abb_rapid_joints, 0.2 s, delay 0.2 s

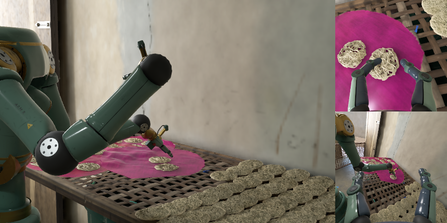R joints 49 30 -13 99 124 -84 24, 380 -75 1169, -18 98 -7, 91 20 36, 83, tips 0 -50 96, 0 49 97. L joints 16 6 23 94 -11 -63 95, 440 383 836, 55 44 -71, 51 -85 -13, 29, tips 0 20 97, 0 -20 97. Torso joints 404. Camera 438 -1083 1240, 0 99 -17, 100 0 2
T_ROB_R: MoveAbsJ [48.8,30.4,-13.1,99.3,124.0,-84.3,24.0], vmax, fine, tool0;
T_ROB_R: g_MoveTo 83.2;
T_ROB_R: Set_thumb [0.0,-49.5,96.4];
T_ROB_R: Set_index [0.0,49.0,96.9];
T_ROB_L: MoveAbsJ [15.6,6.1,23.3,93.7,-10.8,-63.4,95.2], vmax, fine, tool0;
T_ROB_L: g_MoveTo 29.2;
T_ROB_L: Set_thumb [0.0,20.2,96.6];
T_ROB_L: Set_index [0.0,-19.9,96.8];
Set_torso [404.1];

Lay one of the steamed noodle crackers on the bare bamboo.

T_ROB_L: MoveAbsJ [16.3,6.0,23.3,92.3,-11.7,-63.1,95.8], vmax, fine, tool0;
T_ROB_L: g_MoveTo 29.1;
T_ROB_L: Set_thumb [0.0,20.4,96.6];
T_ROB_L: Set_index [0.0,-20.2,96.9];
